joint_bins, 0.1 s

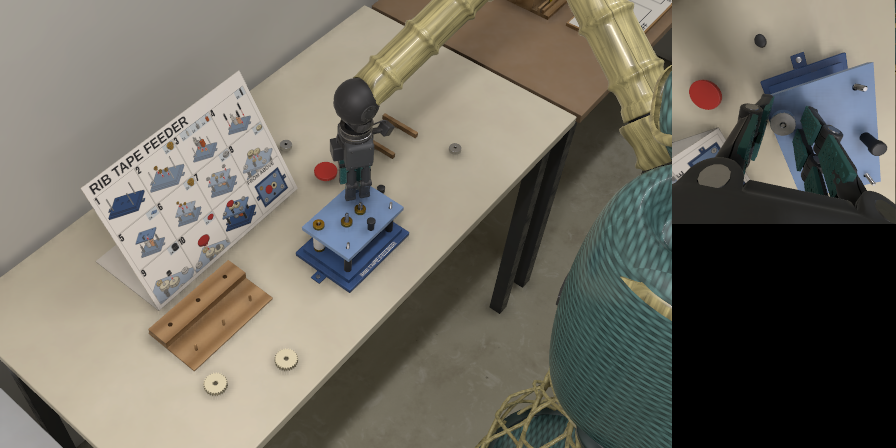R joints 129 31 46 113 -64 -61 20, 669 -105 118, 0 0 -100, -67 75 0, 36. Torso joints 571. Base. Camera 154 985 1486, 28 -56 -78, -89 -46 0

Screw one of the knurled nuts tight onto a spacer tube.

128 128 128 128 128 128 128 31 128 128 128 128
